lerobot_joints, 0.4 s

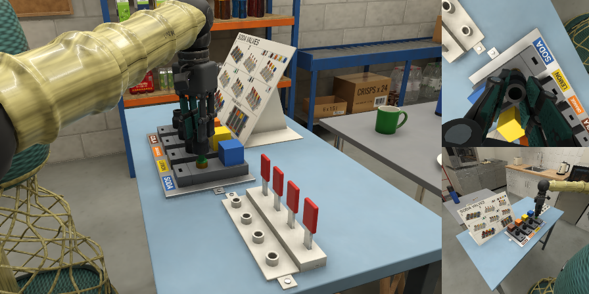R joints 96 70 93 127 -83 -96 -163, 573 -315 129, 1 0 -100, -65 76 -1, 25. Torso joints 592. Base. Camera 445 -998 405, 23 88 -42, 96 -27 -4
{"j1.pos": 96.4, "j2.pos": 69.6, "j3.pos": 93.2, "j4.pos": 126.6, "j5.pos": -83.2, "j6.pos": -95.9, "j7.pos": -163.1, "grip.pos": 23, "t1.pos": 591.8, "forward.pos": 0.0, "left.pos": 0.0, "turn_left.pos": 0.0}

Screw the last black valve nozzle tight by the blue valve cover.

{"j1.pos": 95.0, "j2.pos": 70.0, "j3.pos": 91.4, "j4.pos": 127.1, "j5.pos": -85.4, "j6.pos": -93.6, "j7.pos": -163.1, "grip.pos": 0, "t1.pos": 591.8, "forward.pos": 0.0, "left.pos": 0.0, "turn_left.pos": 0.0}
